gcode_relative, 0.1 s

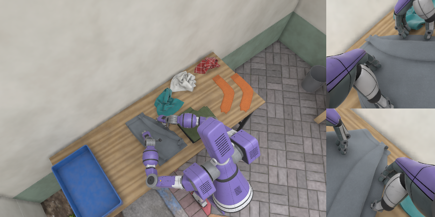R 641 83 17, 0 10 -100, 95 32 3, 50, tips 15 14 125, 21 79 125, 4 80 125, -12 80 122. L 593 240 22, 0 0 -100, -98 19 0, 90, tips 15 5 124, 21 -99 125, 4 -99 126, -13 -100 122. Base. Camera -62 449 1983, 37 -21 -90, -58 -82 -5

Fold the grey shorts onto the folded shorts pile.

T1 G91 G1 X0.0 Y0.0 Z0.0 A0.0 B0.0 C0.0 S50.9
T2 G91 G1 X0.3 Y3.7 Z0.0 A0.0 B0.0 C0.0 S89.1
